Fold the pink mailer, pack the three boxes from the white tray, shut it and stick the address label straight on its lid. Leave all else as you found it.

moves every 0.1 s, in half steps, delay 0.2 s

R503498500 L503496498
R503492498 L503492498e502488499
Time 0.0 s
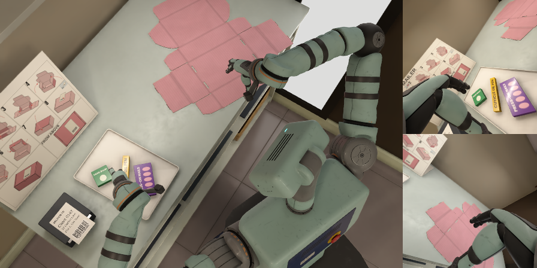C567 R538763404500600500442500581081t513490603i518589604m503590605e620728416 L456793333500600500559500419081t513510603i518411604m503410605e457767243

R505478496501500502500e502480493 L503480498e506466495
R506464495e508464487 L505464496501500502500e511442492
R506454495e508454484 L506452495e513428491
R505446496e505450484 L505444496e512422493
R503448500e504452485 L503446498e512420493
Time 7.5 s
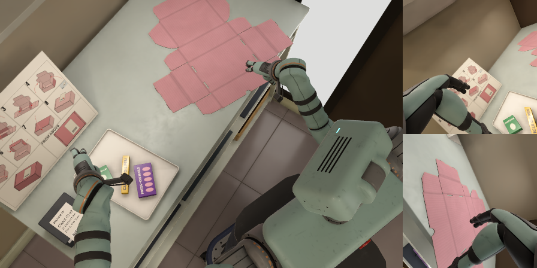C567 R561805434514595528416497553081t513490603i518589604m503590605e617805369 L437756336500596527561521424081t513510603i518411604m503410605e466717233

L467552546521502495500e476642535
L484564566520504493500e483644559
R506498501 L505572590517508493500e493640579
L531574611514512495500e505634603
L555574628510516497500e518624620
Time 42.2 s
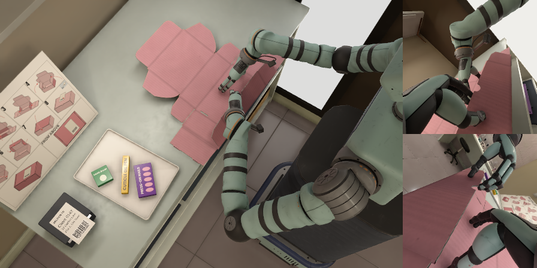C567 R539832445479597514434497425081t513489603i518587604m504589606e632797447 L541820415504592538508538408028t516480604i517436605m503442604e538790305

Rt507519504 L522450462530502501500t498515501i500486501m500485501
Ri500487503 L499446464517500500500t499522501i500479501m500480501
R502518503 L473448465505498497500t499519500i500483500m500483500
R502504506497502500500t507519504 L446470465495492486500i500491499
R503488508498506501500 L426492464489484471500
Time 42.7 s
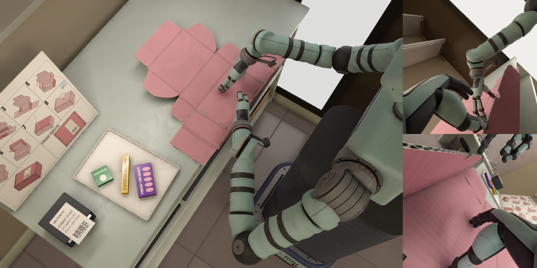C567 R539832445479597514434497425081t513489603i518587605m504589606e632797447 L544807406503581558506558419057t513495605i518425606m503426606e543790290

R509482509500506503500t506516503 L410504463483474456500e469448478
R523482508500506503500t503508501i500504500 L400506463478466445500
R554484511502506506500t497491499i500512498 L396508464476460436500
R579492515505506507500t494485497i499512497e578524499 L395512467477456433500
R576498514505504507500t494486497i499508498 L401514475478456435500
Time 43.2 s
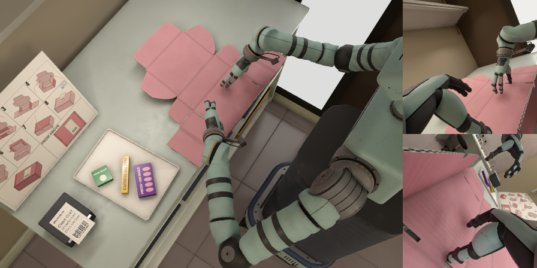C567 R544829447478596516430496429068t519504607i518581607m504589606e639799448 L518807395527583548549531419070t512502605i518420605m503419605e531772283

R561502513505502504500t496491498 L409514486479458439500
R539514509 L427516501485460447500
R518524504500500500500 L443518513490462455500
R510528503 L451522528499456461500
R506526501 L455528540507446461500
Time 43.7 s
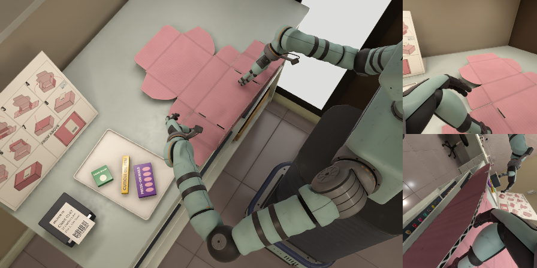C567 R557831450476595520429496430081t513490603i517589604m504589606e653802447 L497811392550570550579486440070t512502605i518420605m503419605e526766289

R506520501t503501501 L453532551514436461500
Rm500501500 L451536562519430462500
Rt507502502 L451538566522428462500
Rt508502502i503500501 L453534568523432467500
Rt509502502 L458526565520442473500
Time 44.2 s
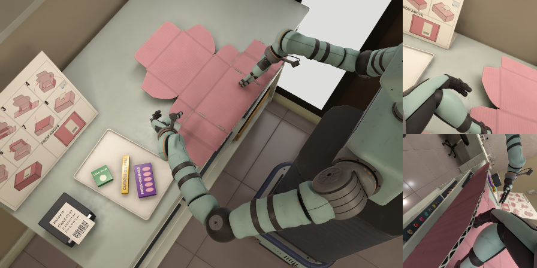C567 R558833450475595521428496430081t507488602i516589604m503589605e654803446 L483818406536544582588456485070t512502605i518420605m503419605e525772303

Rt510503502i504499501 L466520559515454480500
Rt511503502 L482512554509472489500
Rt512503502 L501506553503488498500
L528500561
Rt513503502 L548496564500498500500
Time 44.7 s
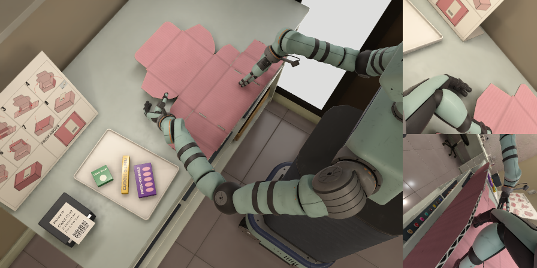C567 R558833450475595521428497430081t509489602i517590604m504590605e654803446 L473824422507527596578438512070t512502605i518420605m503419605e531782323

Ri504498501 L543480543
Rt514504502 L529460516500502503500
L523432494499506506500
Rt514505502 L524408483500510507500e480488451
L530408474500518507500
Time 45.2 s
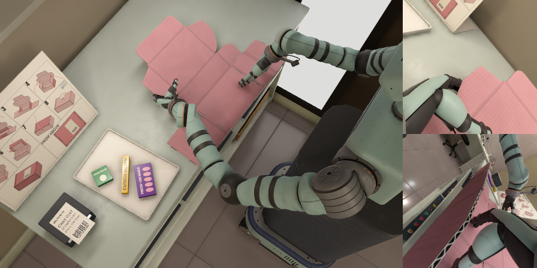C567 R558833450476595521428497430081t511488602i517589604m504590605e654803447 L482816431506527596579440512071t512502605i517418605m503419605e534785328

L533418467500526510500
Rt513505502 L537430459500534510500
Rt514506502i505498501m500499500 L544440454501540509500i501501501
L548448451501542509500
L553456447501542512500i502503501
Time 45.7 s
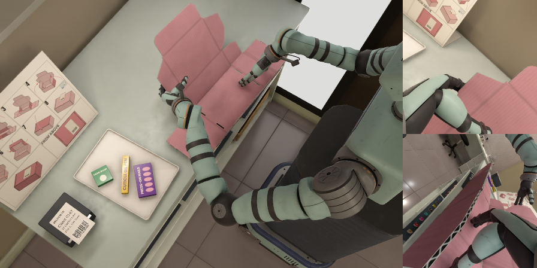C567 R558832451475595520429496430081t512488603i517590604m504590605e654803447 L492796421527528592584446492071t512502605i517418605m503419605e527778310

Ri504497501 L559466446503540510500
Ri504497501 L567472445503534508500m501503500
Rt514507501 L569484446502522506500
L571496447501512502500i500501500m501505500
Ri502496501 L573506451i499499500m501506500
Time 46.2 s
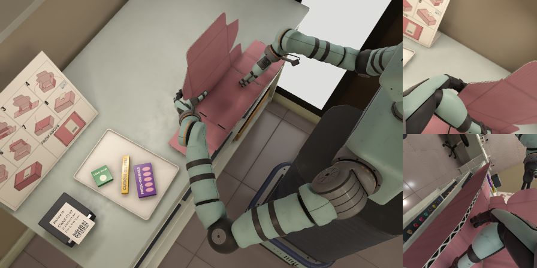C567 R558832450475595520429496430081t512489603i519590604m504589605e654803447 L509789405550531581582453467072t512502605i519420606m503416605e527770291

Rt515507501 L572514453i499499499m501507500
Rt514507502i501495502 L568522457m501508500
Rt513508502i500494502 L563528460m501508500
L554532469
Rt515508502i499494501 L541528478m500506500
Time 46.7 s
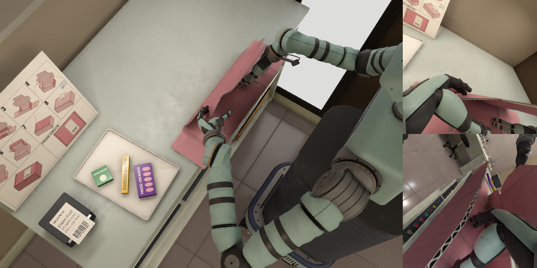C567 R558832450475595520429496429081t511488603i521590604m504589605e654803447 L527794392552530580581453465071t512502605i518420605m504418605e536773276

Ri498494502 L522518489
Rt516509503 L509506499
Rt517509503i498493502
Rt518509502i498492502 Lm498505501
Rt519509502i498491502 L496496508
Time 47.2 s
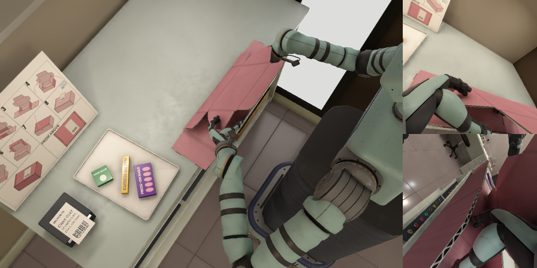C567 R558832450475595521430497429081t511489603i519590604m504589605e654803447 L532798388552530580581454464070t512502605i518420605m505420605e541775273

Ri498490502 L478480521
Ri498489503 L455464537m498504500
Rt518510502i498487503 L435458551
Rt518511502i498486503 L424462559500498500500m499501500
Ri498485503 L416478562499492498500m500499500
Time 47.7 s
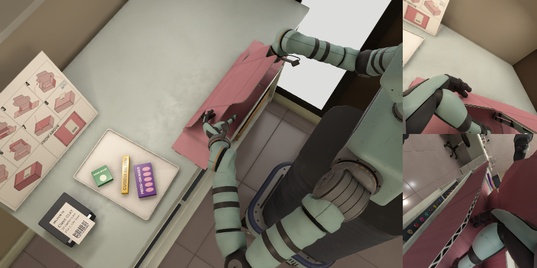C567 R558832450475595520430497429081t512488603i518589604m504589605e654803447 L523792395552530580581453464068t512502605i518420605m503424605e533771279

Rt518512502 L410494566498486497500m500497500
Ri499485503 L405504567497476495500m500497500
L401514561497466492500m501497500
Rt518513503 L395530545499458491500m501498500
Ri500486503 L396548530499454491500m501498500
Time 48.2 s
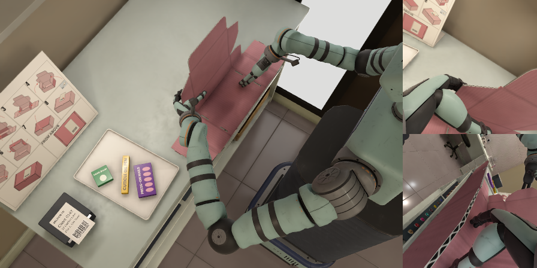C567 R558832450475595520430497429081t513488603i517588604m504589605e653803447 L501790410543529585583450475069t512502605i518420605m503422605e526771295

L425564512498468494500
Rt517513503 L462576495497490500500
Rt516514503i501487503 L497576475496524508500e497494490
Rt515514503 L519570457494550516500e497490478
L523564449495558521500e515520490
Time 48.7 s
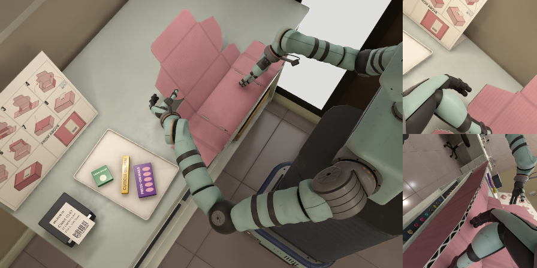C567 R558832450475595520430497429081t514488603i517587604m504589605e653803447 L483808413530530591584447489070t512502605i518420605m504419605e526776307

L526560454497558520500
L535554473499550516500
L545540512500526507500
Rt515515503i501487503 L549522534500508503500
L542502521
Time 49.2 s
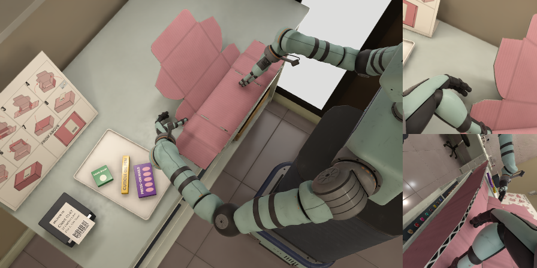C567 R558832450475595520429497429081t513488603i517587605m504589605e653803447 L492824404561537570578458454070t512502605i518420605m504419605e531783309

L535486497
Ri501487503 L537472476
Rt515515503 L542462470
Ri502487503 L550460477
Rt514516503 L554464493
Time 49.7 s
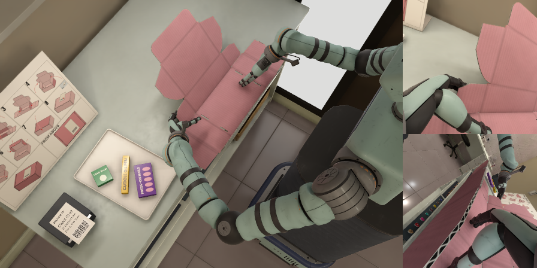C567 R558832450476595521429497429081t514489603i517587605m504589605e653803447 L503820402561538569579458454071t512502605i518419605m504419605e532782299

L555468512
L552474529i501502501
L546480544
L535488553i501504501
L521498561
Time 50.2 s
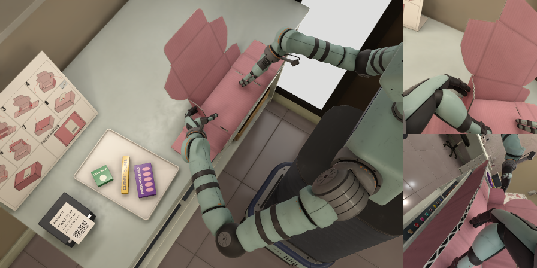C567 R558832450476595521429497430081t513489603i517587605m504589605e653803447 L517813406561538569578458454071t512502605i517418605m504419605e531779295

Rt514517503 L509510565i501502501
L500522562
Rt513517503 L494528553
L493526542i500499500
L494522526i499499499
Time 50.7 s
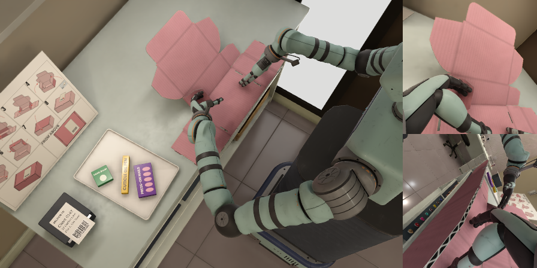C567 R558832450476595521429497430081t513489603i517587605m504589605e653803447 L519817422562538569578458454070t512502605i518421606m504420605e531783310

L496512515
Rt513517503 L497504507
Li500499500
L502494496m499499500
L506480481
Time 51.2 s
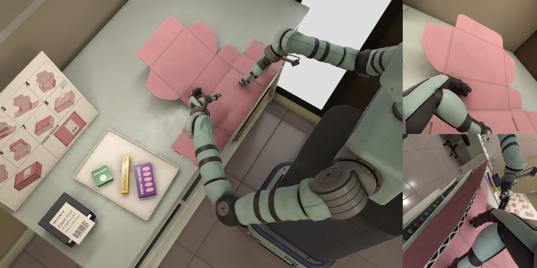C567 R558832450476595521429497430081t513489603i517587605m504589605e653803447 L518820425561538569578458454070t512502605i517420605m504420605e532784315

Rt512517503 L503468463t500497500i500504500m500504500
L492466444t500496500
L481462435i500504500m500505500
L478446437t500497500i500504500m500505500
Rt512518504 L479442443t500496500i500504500m500505500
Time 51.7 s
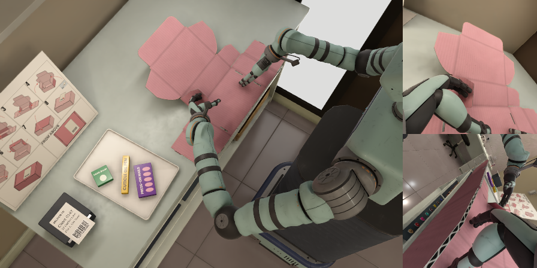C567 R558832450476595521429497430081t513489603i518587605m504589605e653803447 L517814415561538569579458454064t512499605i517423605m504423605e531782306

L490454451500504503500i500504500m500505500
L498474455501508512500t500496500i500504500m500505500
L505494455503514525500t500497500i500504500m500505500
Rt512517504 L512504455507524541500t500496500i500504500m500505500
Ri502487503 L518512456511534556500i500505500m500505500
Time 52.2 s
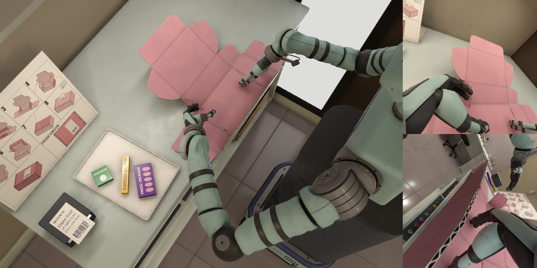C567 R558832450475595521429497430081t513489603i517587605m504589605e654803447 L513804399560544566580467449051t513494605i517429605m504431605e529772288

L518514456512538565500t500496500i500505500m500505500
Rt512516504 L520516456512542572500t500496500i500505500m500505500
L523518459512542575500t500496500i500505500m500505500
Rt512515503 L522516465513540570500t500496500i500505500m500505500
L518514470510536559500t500496500i500506500m500505500
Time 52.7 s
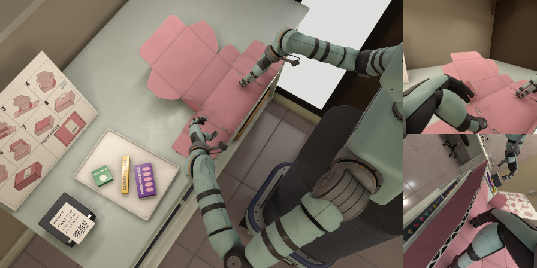C567 R558832450475595520429497430081t513490603i517587605m504589605e654803447 L518808387548569554564515425039t513489605i517436605m504438605e536774278

Rt512514503i503487502 L514512475506528547500t500495500i500506500m500505500
L510508486505518531500t500495500i500506500m500506500
L505504497502508516500t500494500i500506500m500506500
Rt511515503 L501500502t500494500i500506500m500506500
Lt500494500i500506500m500506500
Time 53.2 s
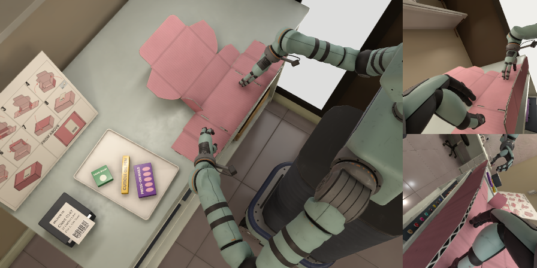C567 R558832450475595521429497430081t513489603i518587605m504589605e653803447 L521812379527582551531542415024t513483605i517445606m504447606e545780272

Lt500494500i500506500m500506500
Rt511516504 Lt500494500i500506500m500506500
Lt500494500i500507500m500505500
L502498506t500494499
Ri502486503 L501500509t500494499m500502499
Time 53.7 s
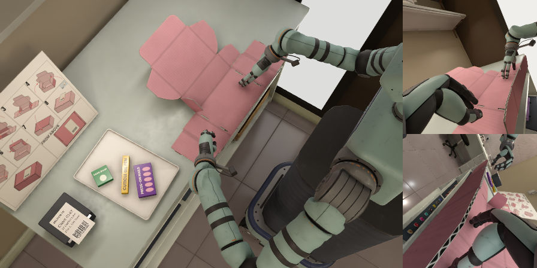C567 R558832450475595520429496430081t513489603i518587604m504589605e654803447 L521812379527582551530543415005t513473605i517455606m504457606e545780272

Lt500494500
hold
Rt511515503i503487503 Lt500495500
Lt500495498i500504498m500501499
Rt511514503 L509500499503504505500t501487495i499510496m500504498
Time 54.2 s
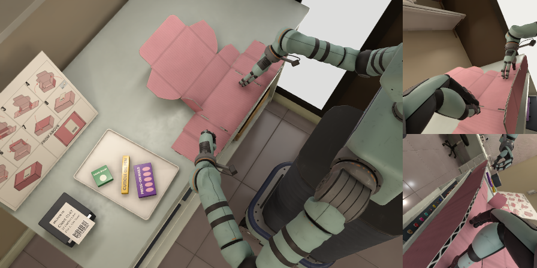C567 R558832450475595520429496430081t513489603i518587605m504589605e654803447 L521813380527582550530543415000t513467605i517457606m504459605e545780273

L534504483513514518500t500496499i500504499m500501500
Rt511515503 L562510466520524532500t501497499
L576516458525528539500
L576522466524526537500
L561532486516518526500
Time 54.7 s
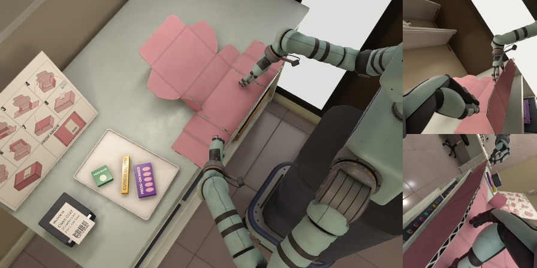C567 R558832450475595521429497430081t513489603i518587605m504589605e653803447 L532815373518579558507558419000t512466604i518458605m504459605e560788267

L540544508508510514500
Ri502487502 L520552525
Rt511515503 L499548530500502500500
L472522522i500502499
L450498516
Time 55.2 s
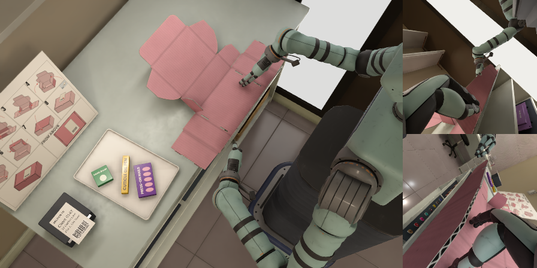C567 R558832450475595521429497430081t513489603i518586605m504589605e653803447 L541825374513576564492565424000t512466604i518458605m504459605e572796270

Ri502487503 L446490524
L452490536t500497499
L462488547497500500500
Rt511516504 L472488554494504499500
L485492558490508500500
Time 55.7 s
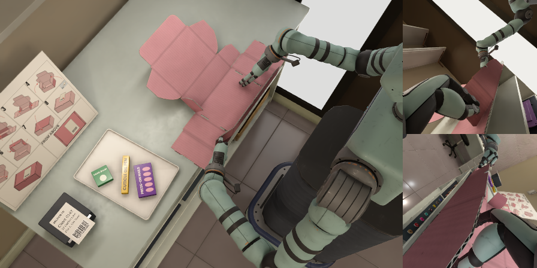C567 R558832450475595521429497430081t513489603i518586605m504589605e654803447 L528825382514576563492564424000t512467605i518460605m504460605e561798281

L494494561486512500500i500499500
L507496561480520499500
Rt511515503 L519498558474526499500
Rt511514503 L530498552470526499500
L540500545471526501500
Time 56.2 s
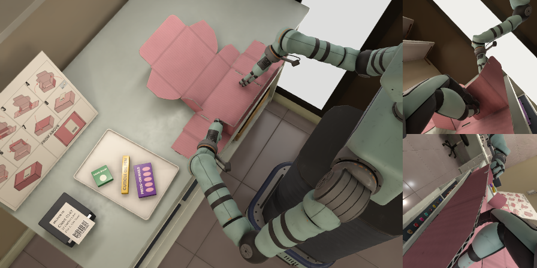C567 R558832450475595520429496430081t513490603i518586605m504589605e654803447 L528825396522583550482554418000t512467605i518460605m504460605e548795292

L546502534475524503500
L548504522480518502500
L543502512t501497498
L530502504497502500500
L516500501t501496498
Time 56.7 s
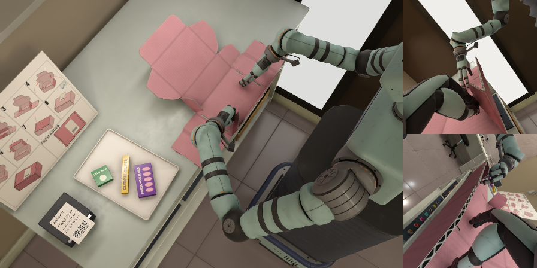C567 R558832450475595520429497430081t513489603i518586605m504589605e654803447 L540826404529593525464534413000t512467604i518460605m504459605e537788305

hold
Rt510515503 L504500502t500496499
hold
hold
L501498502
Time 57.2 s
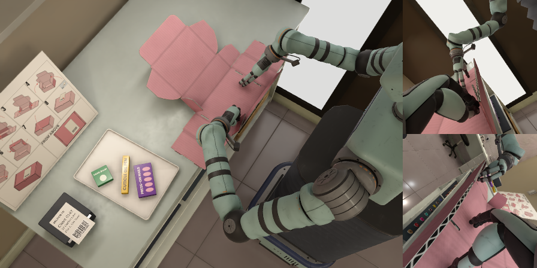C567 R558832450475595521429497430081t513489603i518586605m504589605e654803447 L543826404529592525464534413000t511467604i518461605m504459605e537789305

hold
Rt510514503 L491498501t501498499i501497501m500499500
Ri501488502 L466494497504494499500t500509501i502484504m499488502
Rt510513503 L443490489513488498500t500525502i502470504m499472503
Rt510512503 L438492471526478499500t500532500i502463500m500467500
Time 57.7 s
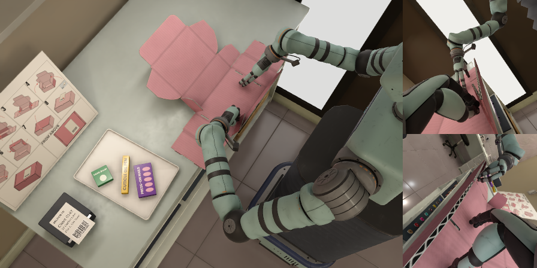C567 R558832450475595521429497430081t513489603i518586605m504589605e654803447 L540826404529592527465536413000t512469604i519457606m503456605e537789304

L443486462529474499500i499472496
L458464469517482500500i498485496m501487498
L474444484i498495497
L484434494t501502500i499500499
L489440498t501500500
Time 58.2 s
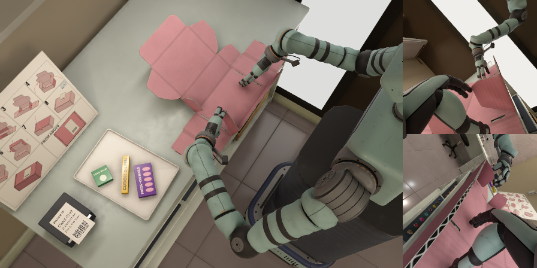C567 R558832450475595520429496430081t512489603i517586605m504589605e654803447 L526818396524586546479551416066t512500604i518420605m504423606e541789294

L496466501i500502500
hold
Ri502488503
hold
hold
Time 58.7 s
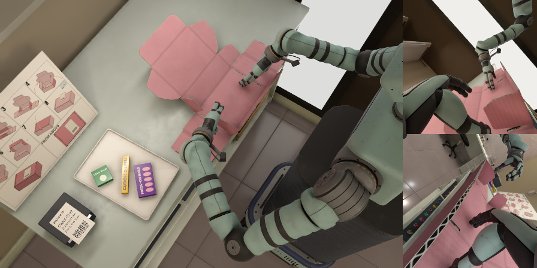C567 R558832450475595520429496430081t512489603i517586605m504589605e654803447 L525810396524586546479550416065t513500604i518422605m504422605e538785292

L495508465508492511500
L491520425517482524500
Ri502488502 L491528401523476533500
L492532395527474538500
L500536407525476539500
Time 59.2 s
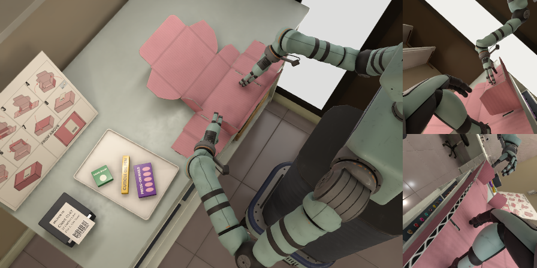C567 R558832450475595520429496430081t513489603i518586605m504589605e654803447 L523814382505582557480557420065t513500604i518422605m504422605e551790278

Rt510513503 L510536424521480539500
L518534443508484549500
Rt509513503 L524532458493490559500
L527530469479494567500
L525532473471494572500
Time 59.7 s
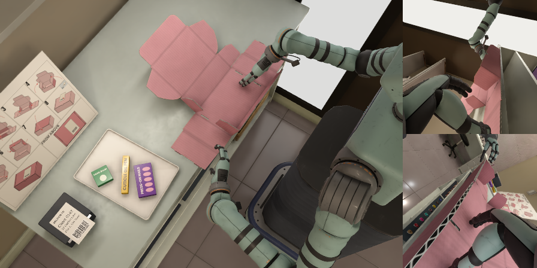C567 R558832450475595520429496430081t512489603i518586605m504589605e654803447 L524823362462567564467555423065t513500604i518422605m504422605e584798269

L521534478468494572500
L517538486471496567500
Rt509512503 L508550494483496559500
L498558501496498550500
L488550511502500533500
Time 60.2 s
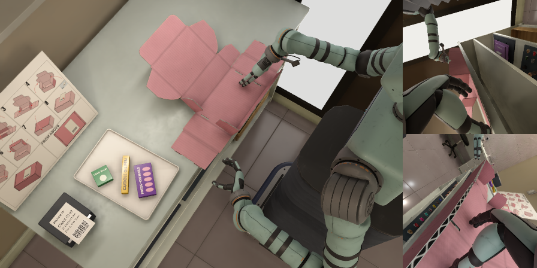C567 R558832450475595521429496430081t512489603i517586605m504589605e654803447 L528831356425545548451510414065t513500604i518422605m504422605e603800271

Rt508512503 L478534518503500518500
L465518527
L459508532
L463502527499500498500
Ri503488502 L470494516500498490500
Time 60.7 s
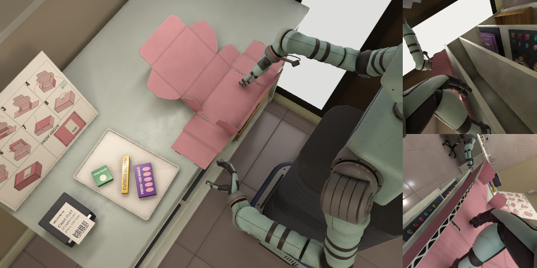C567 R558832450475595520428496430081t512489603i517586605m504589605e654803447 L521841361417527548450501413065t513500604i518422605m504422605e604806285

L480474507509498464500
Rt507512502 L488452501519500440500
L496440505526504430500
L504434512530508432500
Ri503487503 L508434519524512437500
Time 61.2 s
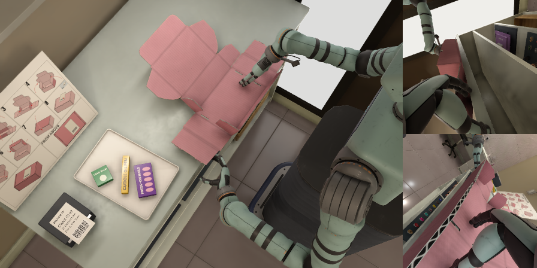C567 R558832450475595521428496430081t512489603i517586605m504589605e654803447 L517833363432550553455530416065t513500604i518422605m504422605e590803276

Rt507511503 L511436526514516444500m498500499
Ri503487503 L513438532500526448500
Rt506510502 L513442540488534452500m499499499
L514446544482538457500m499498500
L518450549476538463500
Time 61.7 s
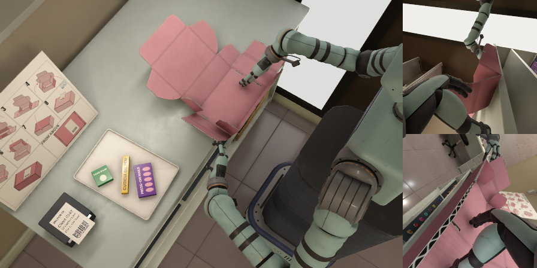C567 R558832450475595520428496430081t512489603i517586605m504589605e654803447 L522817370476572566464556426065t513500604i518422605m503423605e566792268

L525456559472532471500m500498500
L531464564473522480500
L528474554477514489500m501498500
L518486532485508496500
L492506481503498500500i500498500m501500500
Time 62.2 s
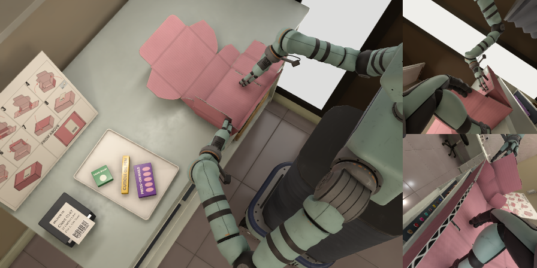C567 R558832450475595521428496430081t512489603i518586605m504589605e654803447 L530807383510587549458548423065t513500604i518423605m503421605e539779278

L472522436519490506500t500501500i500496500m500499500
Rt505510502 L485520417520488508500t500507500i500492500m500493500
L511510426513490505500t500511499i500490499m500488500
L534488466504492499500m500487500
L546468514496488491500m500493500
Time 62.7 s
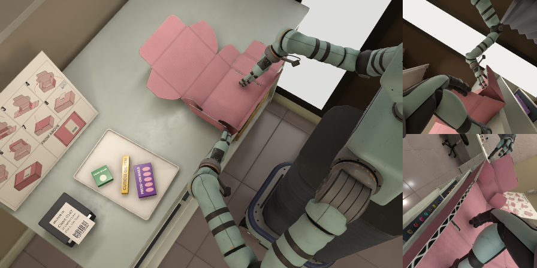C567 R558832450475595521428496431081t512489603i518586605m504589605e654803447 L528810369504582557461554426079t513506604i518414605m503415605e552781266

L545458559489482481500m500499500
L538452591484476474500i500499500m500502500e413446537
L527454604484478477500m500502500
L509470606485486486500m500502500
L490488610480494497500
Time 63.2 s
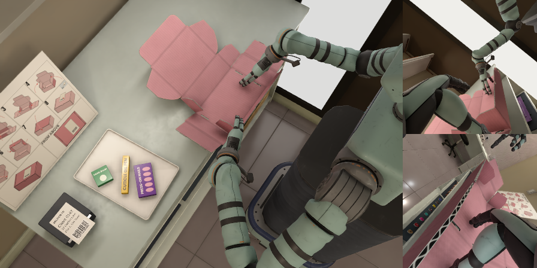C567 R558832450475595521428496431081t512490603i518586605m504589605e654803447 L539800384508586550483550415081t513511603i518410604m503409605e539771272

L472504613470500509500
L466516608461504518500
L472524591462506522500
L484542570467510526500
L497574554475514527500
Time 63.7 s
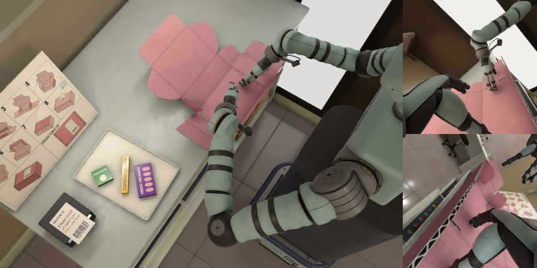C567 R558832450475595521428496431081t512490603i518586605m504589605e654803447 L534803411500597524480524405081t513511603i518411604m503410605e524771306

L504592537484516526500
L505592524491516521500
L503580515493510515500
L502560506497504507500
L501542502
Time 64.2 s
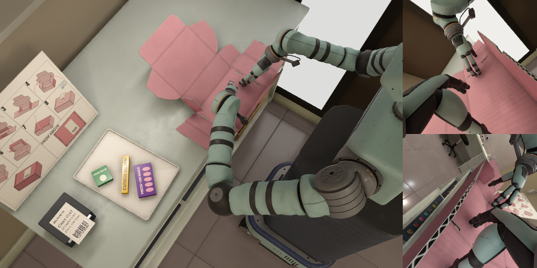C567 R558832450475595521428496431081t512490603i518586605m504589605e654803447 L533825419483598511465504406081t513511603i518411604m503410605e527777321

L498532501
L498526501
Rt505509502 L501520502
L500518500
Lt503497501
